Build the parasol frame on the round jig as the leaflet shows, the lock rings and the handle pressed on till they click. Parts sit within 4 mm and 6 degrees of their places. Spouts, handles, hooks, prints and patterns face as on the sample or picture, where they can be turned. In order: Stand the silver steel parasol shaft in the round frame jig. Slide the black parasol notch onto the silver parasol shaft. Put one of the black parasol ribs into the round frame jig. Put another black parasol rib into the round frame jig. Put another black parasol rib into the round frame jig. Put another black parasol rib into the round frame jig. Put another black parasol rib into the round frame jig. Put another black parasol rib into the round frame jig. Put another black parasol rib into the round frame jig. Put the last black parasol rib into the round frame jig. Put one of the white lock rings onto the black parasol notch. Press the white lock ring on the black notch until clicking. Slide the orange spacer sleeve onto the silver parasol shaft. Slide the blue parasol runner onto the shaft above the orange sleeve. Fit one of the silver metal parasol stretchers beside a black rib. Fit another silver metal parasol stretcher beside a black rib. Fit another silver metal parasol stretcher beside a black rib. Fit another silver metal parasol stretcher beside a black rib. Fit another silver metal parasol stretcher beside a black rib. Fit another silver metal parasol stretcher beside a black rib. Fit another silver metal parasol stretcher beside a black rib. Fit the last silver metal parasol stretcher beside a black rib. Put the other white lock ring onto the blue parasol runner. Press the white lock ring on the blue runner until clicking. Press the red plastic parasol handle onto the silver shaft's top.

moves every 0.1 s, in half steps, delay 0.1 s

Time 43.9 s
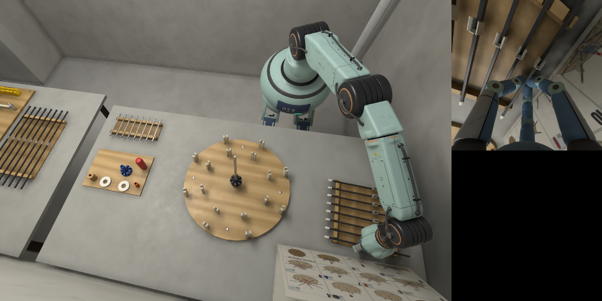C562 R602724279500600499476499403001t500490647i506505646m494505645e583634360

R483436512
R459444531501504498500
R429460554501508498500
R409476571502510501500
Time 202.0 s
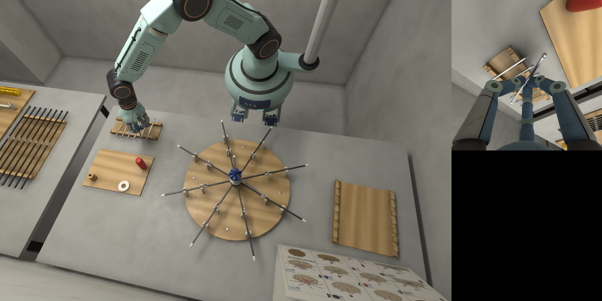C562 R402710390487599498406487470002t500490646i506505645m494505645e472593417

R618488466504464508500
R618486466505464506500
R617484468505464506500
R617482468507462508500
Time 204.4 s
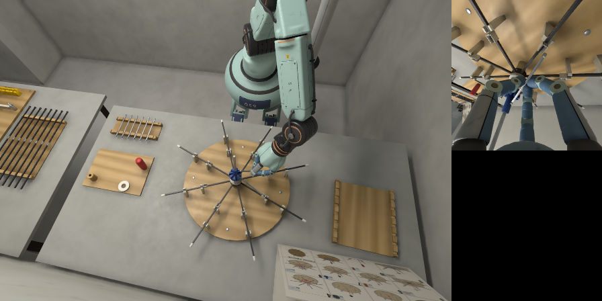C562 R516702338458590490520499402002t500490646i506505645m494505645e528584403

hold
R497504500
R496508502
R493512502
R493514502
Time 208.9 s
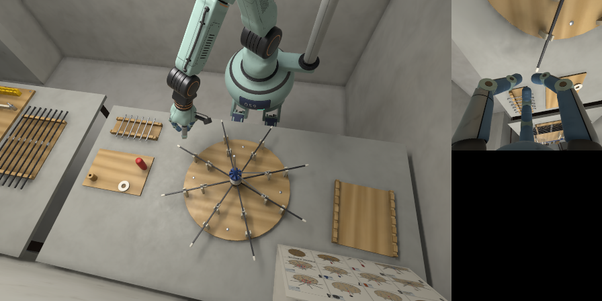C562 R447698380482598496420483442020t500482646i515509646m484509647e504575423

R392528546497556488500
R392532546497556488500
R393536545497558488500
R403542542498556489500
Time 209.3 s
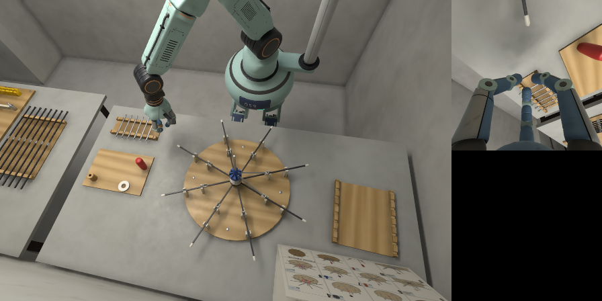C562 R423704390491600498402490480020t500482646i515509646m484509647e486583420

R414550538502550491500
R439552527502534494500
R470550513500516497500
R492536504500506500500
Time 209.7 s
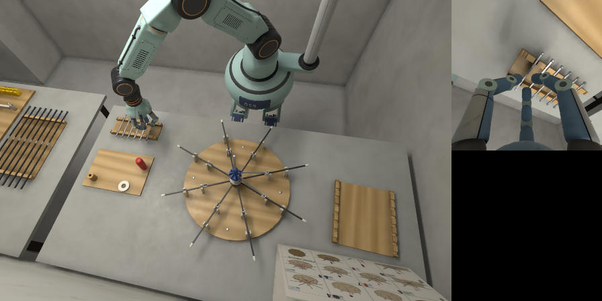C562 R406713398498600500401498514020t500482646i515509646m484509647e468595419

R500516500
hold
hold
hold
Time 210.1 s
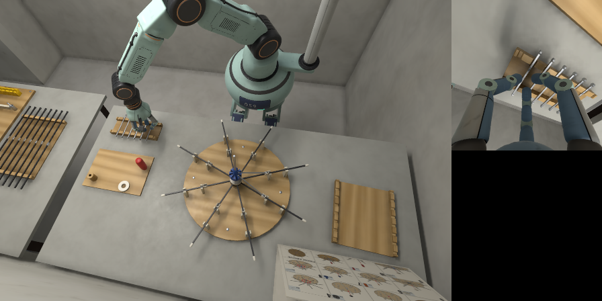C562 R404719399499600500402499519020t500482646i515509646m484509647e465598419

R500500500
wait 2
R499506502
R500512503
R499520504498500499500
R499524504
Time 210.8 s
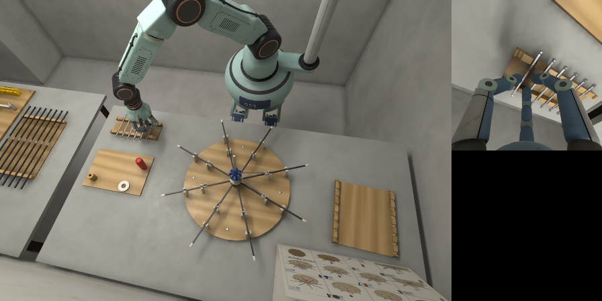C562 R404721399499600500402499519020t500482646i515509646m484509647e465599419

R500522503
R502516501
hold
hold
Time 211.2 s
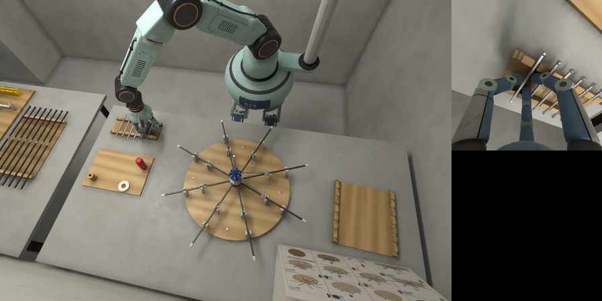C562 R404725400499600500402500519020t500482646i515509646m484509647e463601418

hold
Rt500505500i496498500m504498500
hold
Rt500505500i496498500m504498500
Rt500505500i496497500m505497500
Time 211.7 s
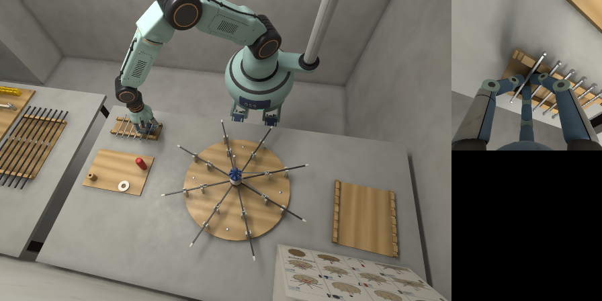C562 R404725400499600500402499519012t500487646i513507647m487507647e463601418

Rt500505500i496498500
Rt500499500i495497500m505497500
Ri495497499m500500499
Rt500499499i495496499
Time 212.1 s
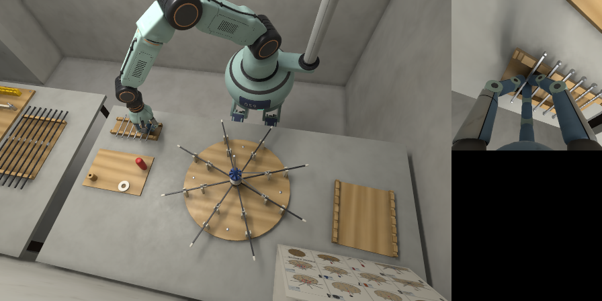C562 R404725400499600500402499519007t500488647i509506647m491506647e463601418

Rt500504498i497498498m503498498
Rt500509497i495497497m508495497
Rt500511495i492494494m512493494
Ri491493494m511493494
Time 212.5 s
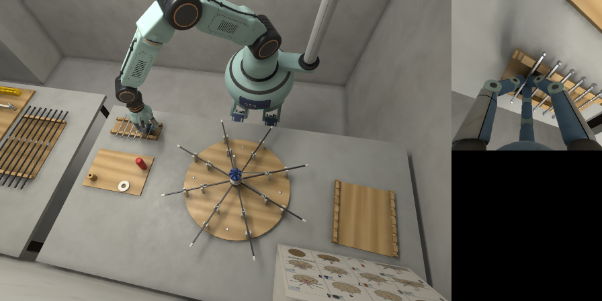C562 R404725400499600500402499519003t500489647i506505647m493505646e463601418

R500490500
R500468500i491493494
R504450495
R511440488
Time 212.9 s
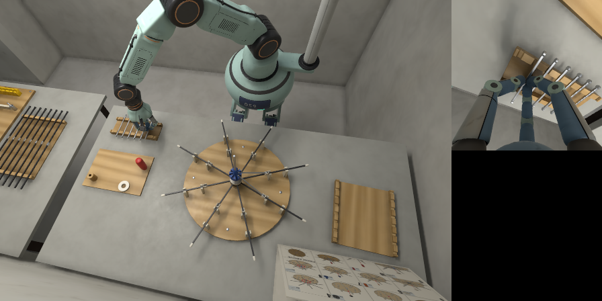C562 R404722400499600500402499519001t500489646i506504646m494504646e464599419

R533444470503496500500
R559456445506494502500
R577472428509494502500
R584482418509492502500
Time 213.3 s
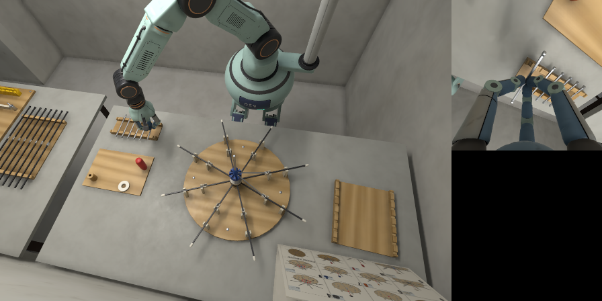C562 R413710391498600502401498516001t500489646i506504646m494504646e473592418

R587486415510492500500
R587486415510492500500
R584484413512490501500
R581484413512488501500
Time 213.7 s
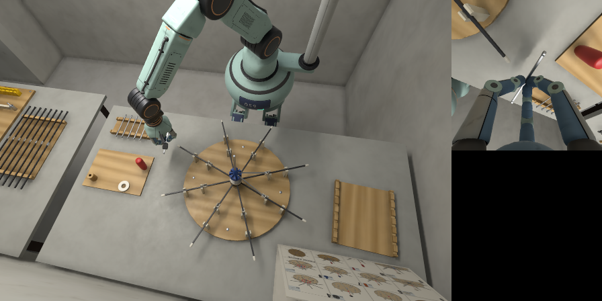C562 R432707373497599510401496509001t500489646i506504646m494504646e484589410

R579484412513488500500
R579480412513488500500
R581478413516488499500
R586480417516488499500
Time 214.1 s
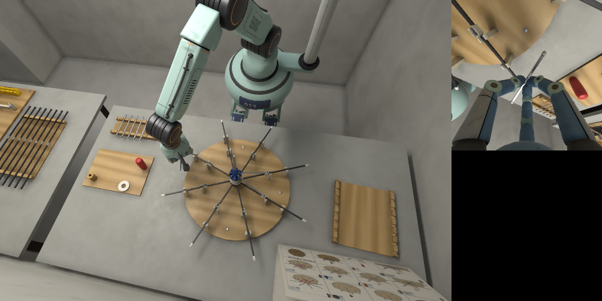C562 R450702354494598520400495499001t500489646i506504646m494504646e493592401

R590482420514486498500
R591484426512488497500
R594486428511490498500
R597488431511490498500
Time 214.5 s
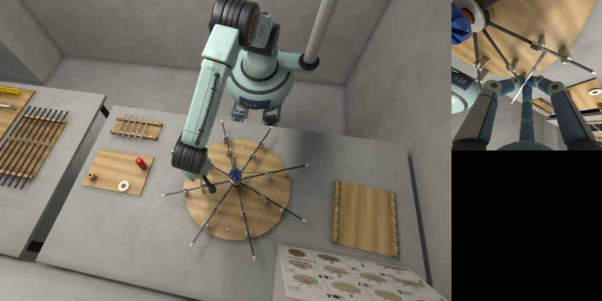C562 R469698337493595530401496489001t500489646i506504646m494504646e500598391

R599492432511490498500
R598494434511492498500
R593500440510492497500
R582510452510494497500
